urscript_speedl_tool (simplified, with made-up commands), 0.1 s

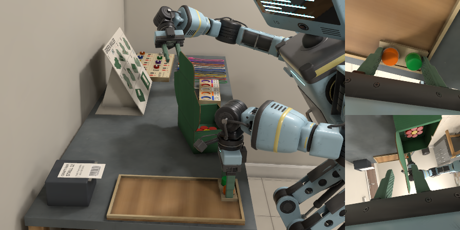R 12 431 1576, 19 58 -79, 98 -2 22, 36. L 163 636 1023, 1 100 0, -3 0 100, 76. Base. Camera 665, 1 39 92, 100 -2 0

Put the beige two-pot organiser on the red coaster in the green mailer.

right: speedl(in_tool([0.000, 0.000, 0.000, 0.00, 0.00, 0.00]), a=5)
right: rq_move(171)
left: speedl(in_tool([-0.001, 0.001, -0.129, 0.00, 0.00, 0.00]), a=5)
left: rq_move(85)
set_base([0.000, 0.000, 0.00])
